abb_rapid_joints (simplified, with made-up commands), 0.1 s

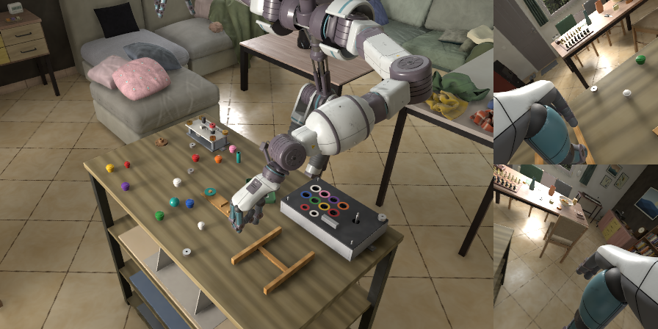R joints 114 98 -60 138 -97 99 -119, 419 -459 1313, -1 0 -100, 90 -44 -1, 119, tips 21 -14 152, 30 130 154, 6 130 155. L joints 114 63 -112 80 86 -39 18, 825 506 1003, -1 -1 -100, -100 8 1, 21, tips 21 -29 153, 22 -87 155, 8 -54 93. Torso joints 516. Base. Camera 1390 1165 1862, -52 -61 -60, -76 65 0
T_ROB_R: MoveAbsJ [114.4,97.8,-60.3,137.8,-97.1,99.1,-118.6], v10, fine, tool0;
T_ROB_R: g_MoveTo 119.0;
T_ROB_R: Set_thumb [21.3,-13.6,151.9];
T_ROB_R: Set_index [29.9,129.6,153.6];
T_ROB_R: Set_middle [5.7,130.3,154.5];
T_ROB_L: MoveAbsJ [114.4,62.6,-112.2,80.0,85.8,-38.8,17.6], v10, fine, tool0;
T_ROB_L: g_MoveTo 20.5;
T_ROB_L: Set_thumb [21.1,-29.4,153.1];
T_ROB_L: Set_index [22.2,-86.8,155.1];
T_ROB_L: Set_middle [8.5,-53.9,92.5];
Set_torso [515.5];
Set_base [0.0,0.0,0.0];

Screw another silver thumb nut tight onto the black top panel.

T_ROB_R: MoveAbsJ [114.3,97.8,-60.5,137.8,-97.2,98.9,-118.6], v10, fine, tool0;
T_ROB_R: Set_thumb [21.3,-13.5,151.9];
T_ROB_R: Set_index [30.0,129.5,153.6];
T_ROB_L: MoveAbsJ [113.3,55.0,-113.5,74.3,79.3,-39.2,32.1], v400, fine, tool0;
T_ROB_L: g_MoveTo 20.6;
T_ROB_L: Set_thumb [21.3,-29.3,153.0];
T_ROB_L: Set_index [22.1,-86.6,155.0];
T_ROB_L: Set_middle [8.7,-54.0,92.2];
Set_torso [516.4];
Set_base [-0.1,-0.1,0.0];
